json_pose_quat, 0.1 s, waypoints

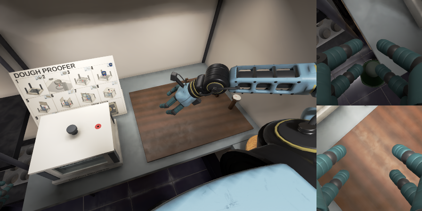R 418 -277 197, 51 34 -79, 54 -84 -1, 54, tips 18 -35 131, 19 35 131, -19 35 131, -19 -35 131. L 461 363 90, 36 -33 -87, -71 -70 -3, 16, tips 19 16 131, 19 -16 131, -19 -16 131, -19 16 131. Base. Head -32 52. Camera 117 -39 660, 53 -33 -78, -52 -85 0
{"right": {"position": [0.418, -0.277, 0.197], "rotation": [0.095, -0.908, -0.265, -0.310], "gripper": 0.054, "thumb": [0.018, -0.035, 0.131], "index": [0.019, 0.035, 0.131], "middle": [-0.019, 0.035, 0.131], "ring": [-0.019, -0.035, 0.131]}, "left": {"position": [0.461, 0.363, 0.090], "rotation": [0.085, 0.891, -0.378, 0.239], "gripper": 0.016, "thumb": [0.019, 0.016, 0.131], "index": [0.019, -0.016, 0.131], "middle": [-0.019, -0.016, 0.131], "ring": [-0.019, 0.016, 0.131]}, "base": [0.000, 0.000, 0.000], "head": [-0.551, 0.901]}

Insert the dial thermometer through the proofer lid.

{"right": {"position": [0.430, -0.329, 0.195], "rotation": [0.059, -0.920, -0.205, -0.328], "gripper": 0.055}, "left": {"rotation": [0.085, 0.890, -0.377, 0.239], "middle": [-0.019, -0.017, 0.131], "ring": [-0.019, 0.017, 0.131]}, "head": [-0.549, 0.901]}
